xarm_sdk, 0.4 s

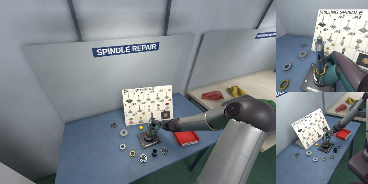R 501 120 86, -22 53 -82, 92 39 0, 17, tips 15 24 124, 15 68 125, 7 44 71, -10 40 63, -21 40 56. Base. Camera 30 161 765, 81 7 -58, 8 -100 0
arm.set_servo_cartesian([501.1, 119.5, 85.6, 180.0, -35.4, 112.8])
arm.set_gripper_position(150)
arm.move_thumb(15.1, 24.0, 124.3)
arm.move_index(14.6, 67.9, 125.3)
arm.move_middle(6.8, 44.0, 70.8)
arm.move_ring(-9.7, 40.0, 62.8)
arm.move_little(-20.8, 39.5, 56.2)
base.move(0.0, 0.0, 0.0)

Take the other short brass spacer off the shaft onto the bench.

arm.set_servo_cartesian([501.1, 118.9, 130.0, 180.0, -35.4, 112.7])
arm.set_gripper_position(11)
arm.move_thumb(16.4, 42.0, 120.3)
arm.move_index(18.1, 50.0, 120.4)
arm.move_middle(6.8, 44.0, 66.7)
arm.move_ring(-9.6, 40.0, 58.8)
arm.move_little(-20.7, 39.5, 53.4)
base.move(-0.1, 0.0, 0.0)
